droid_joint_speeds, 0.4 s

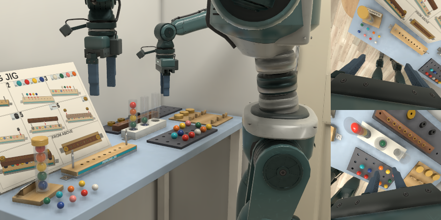R joints 40 80 -61 117 74 -76 14, 347 -373 147, 0 0 -100, 39 -92 0, 35. L joints 107 35 -115 114 -83 71 -105, 398 122 250, 0 0 -100, 0 -100 0, 110. Torso joints 507. Base. Camera 48 1101 431, 19 -95 -23, -98 -20 0

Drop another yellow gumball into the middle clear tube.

[-0.43, 0.18, -0.28, 0.01, -0.32, 0.66, 0.05, 0.68, 0.00, 0.00, 0.00, 0.00, 0.00, 0.00, 0.00, 0.00, 0.000, 0.000, 0.000, 0.000]
